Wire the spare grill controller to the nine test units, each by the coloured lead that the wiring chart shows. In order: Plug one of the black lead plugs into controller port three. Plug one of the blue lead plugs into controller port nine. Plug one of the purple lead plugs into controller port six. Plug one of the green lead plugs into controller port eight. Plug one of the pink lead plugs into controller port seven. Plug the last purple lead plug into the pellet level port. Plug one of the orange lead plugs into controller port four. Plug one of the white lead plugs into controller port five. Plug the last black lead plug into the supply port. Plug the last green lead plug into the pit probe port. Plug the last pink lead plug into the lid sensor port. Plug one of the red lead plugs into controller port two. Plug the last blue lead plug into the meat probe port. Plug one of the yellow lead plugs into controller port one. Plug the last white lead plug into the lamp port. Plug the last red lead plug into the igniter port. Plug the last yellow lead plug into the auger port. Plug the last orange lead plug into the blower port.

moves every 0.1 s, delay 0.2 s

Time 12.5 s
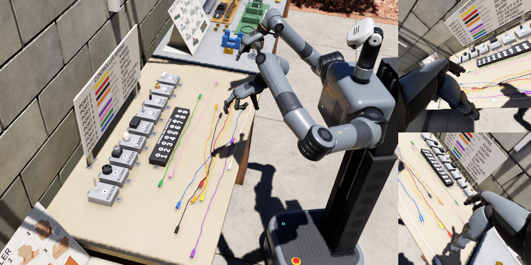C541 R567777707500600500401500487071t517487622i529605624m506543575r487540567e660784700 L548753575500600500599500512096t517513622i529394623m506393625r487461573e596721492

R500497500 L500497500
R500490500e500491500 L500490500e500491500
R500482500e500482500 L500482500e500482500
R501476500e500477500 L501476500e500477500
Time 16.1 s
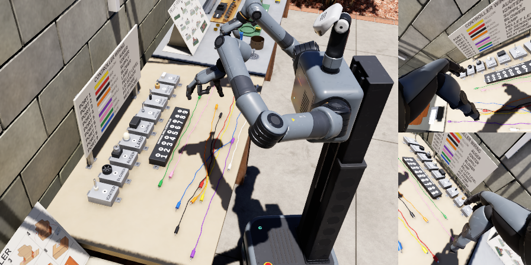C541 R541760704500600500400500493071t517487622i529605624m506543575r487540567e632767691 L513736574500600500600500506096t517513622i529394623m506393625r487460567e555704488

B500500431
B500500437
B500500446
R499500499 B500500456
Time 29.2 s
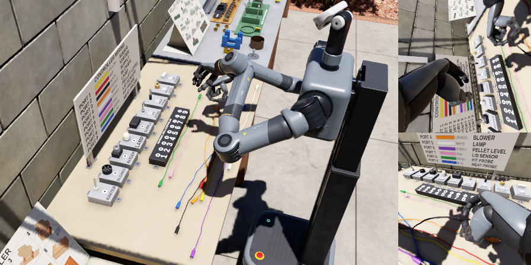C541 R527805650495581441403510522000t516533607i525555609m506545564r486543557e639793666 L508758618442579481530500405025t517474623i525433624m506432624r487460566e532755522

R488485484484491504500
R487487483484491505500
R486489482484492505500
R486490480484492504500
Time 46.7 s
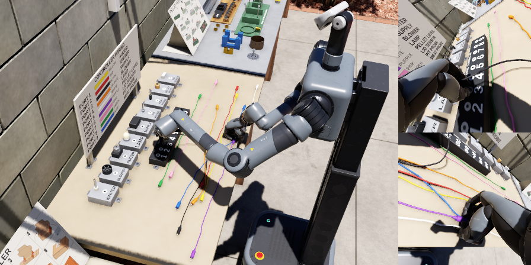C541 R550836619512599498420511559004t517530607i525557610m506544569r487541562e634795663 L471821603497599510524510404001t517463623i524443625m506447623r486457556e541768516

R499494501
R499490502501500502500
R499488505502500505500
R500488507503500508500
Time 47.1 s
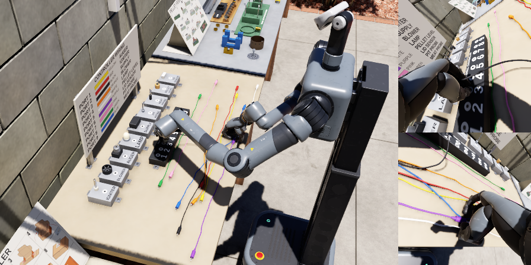C541 R550834619512599498420511559010t517528607i526565609m506543575r487540566e634795663 L471821603497599510524510404001t517463623i524443625m506447623r486457556e541768516

R500490507503500507500
R500493505502500506500
hold
R498500501
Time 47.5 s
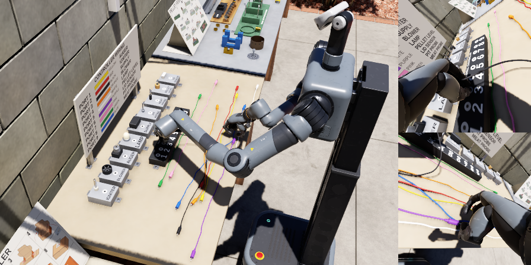C541 R550829621502600501419501559010t517528608i526565609m506543575r487540567e636794666 L471821603497599510524510404001t517463623i524443625m506447623r486457556e541768516

hold
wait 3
R498502501
R497502501
R497502501
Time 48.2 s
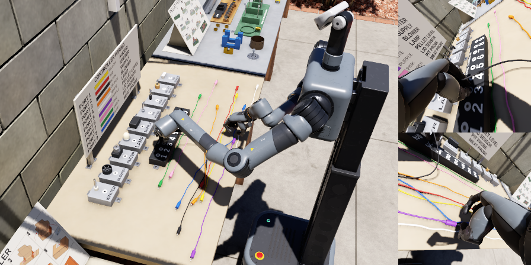C541 R550828622499600502419498559010t517528608i526565609m506543575r487540567e637793667 L471821603497599510524510404001t517463623i524443625m506447623r486457556e541768516

hold
hold
R498505498499501497500
R499509494498501493500
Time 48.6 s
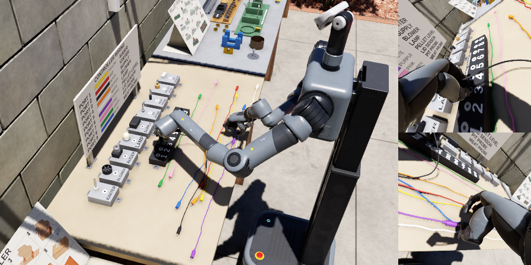C541 R550829622499600502419498559010t517528608i526565609m506543575r487540567e637793667 L471821603497599510525510404001t517463623i524443625m506447623r486457556e542768516

R499512492497500490500
R499514492496500490500
R499513495497501494500e494501496
R499511498499500498500e497500500
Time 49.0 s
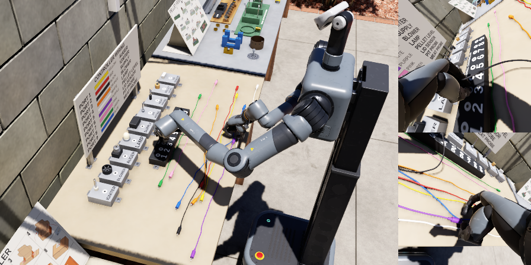C541 R551832619510600499420508559010t517528608i526565609m506543575r487540567e635795663 L471821603497599510525510404001t517463623i524442625m506447623r486457556e541768516

R499509501500500499500
R498506501
hold
hold
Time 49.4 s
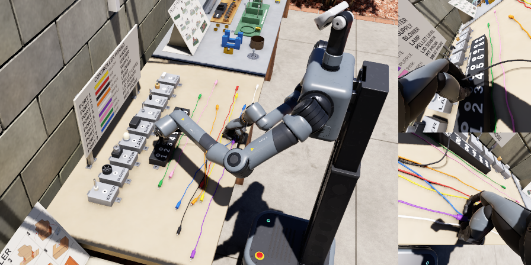C541 R551836619513599497421512560009t517528608i526564609m506543575r487540567e634795662 L471821603497599510525510404001t517463623i524442625m506447623r486457556e542768516

R499503500
hold
Rt500503500i500498501
Rt500505500i499496501
R499502500
Ri499496500
Rt500502500i499495500
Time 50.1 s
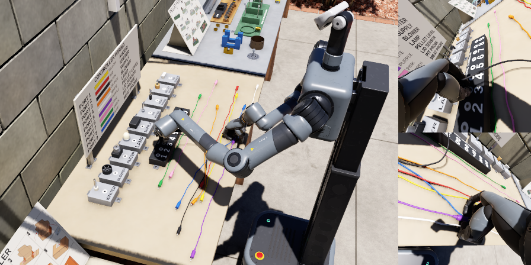C541 R551837618513599497421512560006t517531607i525562609m506543575r487540567e634795662 L471821603497599510525510404001t517463623i524442625m506447623r486457556e541768516

R499502501t500499500
Rt500497500i499495500
Ri499495500
Ri500495500
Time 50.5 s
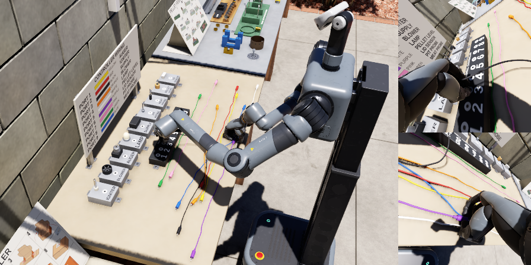C541 R551836618513599497421512560002t517532608i525558609m506543575r487540567e634795662 L471821603497599510525510404001t517463623i524442625m506447623r486457556e541768516

Ri500495500
Ri500494499
Rt501504499i500498498
R499502500t501507498i500495497m500500497r500500498
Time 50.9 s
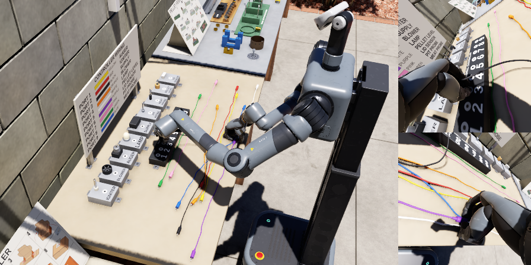C541 R551836619513599497421512560003t517529608i525554610m506543575r487540567e634795662 L471821603497599510525510404001t517463623i524442625m506447623r486457556e541768516

Rr500500497
Rm500500497r500500497
Rm500500497r500500497
Rm500500497r500500497
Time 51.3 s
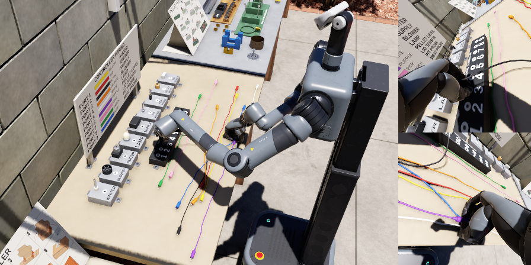C541 R551836619513599497421512560002t517531608i524554610m506544573r487540565e634795662 L471821603497599510525510404001t517463623i524442625m506447623r486457556e541768516

hold
Rm500500497r500500497
hold
Rm500500497r500501498
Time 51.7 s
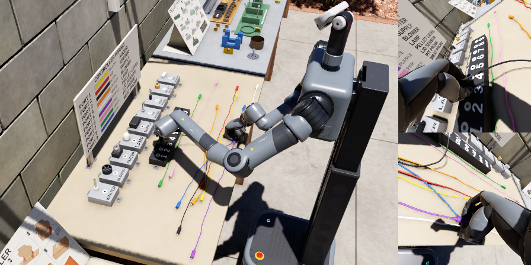C541 R551836619513599497421512560001t516531608i524554610m506544570r487540561e634795662 L471821603497599510525510404001t517463623i524442625m506447623r486457556e541768516

hold
hold
R499501500i500496497m500501500r500501500
R499500500t501502499i500502498m500500503r500500503
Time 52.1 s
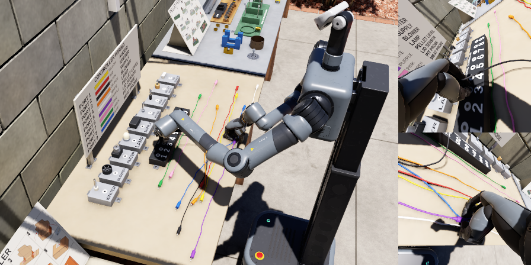C541 R551836619513599497421512560001t516531608i524554610m506544566r487541559e634795662 L471821603497599510525510404001t517463623i524442625m506447623r486457556e541768516

Rt501498500i501508499m500500506r500499506
Rt501497500i501510499m500500506r500498507
R498499501t500496500i501509499m500500506r500500505
R498496501t500498500i500504500
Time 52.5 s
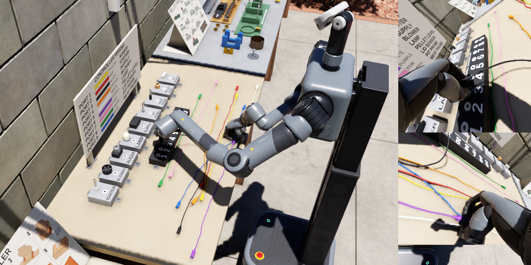C541 R551836618513599497421512560005t517530607i525559609m506544570r487540563e634795662 L471821603497599510525510404001t517463623i524442625m506447623r486457556e541768516

R499493501500500501500
R499490502501500503500
R501489505502500506500
R501488506503499508500
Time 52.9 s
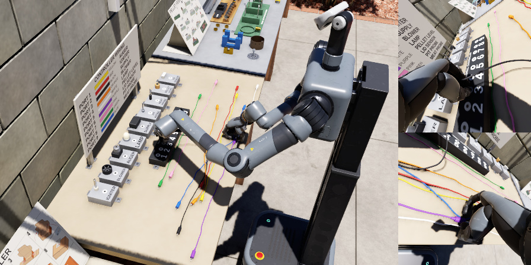C541 R551834619512599498421511560010t517528607i526565609m506544575r487541567e634795662 L471821603497599510525510404001t517463623i524442625m506447623r486457556e542768516

R501491506503499508500
R500494504502500506500
R500498502501500503500
R499500501
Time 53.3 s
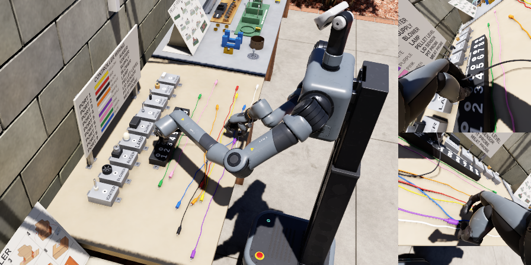C541 R552829621501600501419500559010t517528607i526565609m506544575r487541567e637794665 L471821603497599510525510404001t517463623i524442625m506447623r486457556e541768516

hold
hold
R498505498501501500500
R497510496
R497514494500501500500
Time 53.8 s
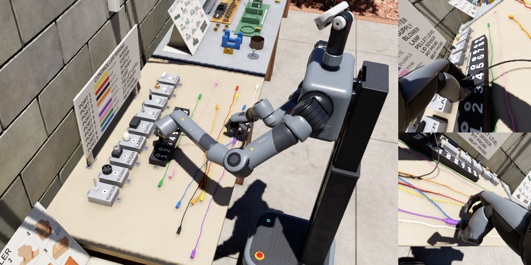C541 R552828621499600502419498559010t517528607i526565609m506544575r487541567e638793666 L471821603497599510525510404001t517463623i524442625m506447623r486457556e541768516

R497517493
R498515495500501500500e498501498
R498512498
R498509501
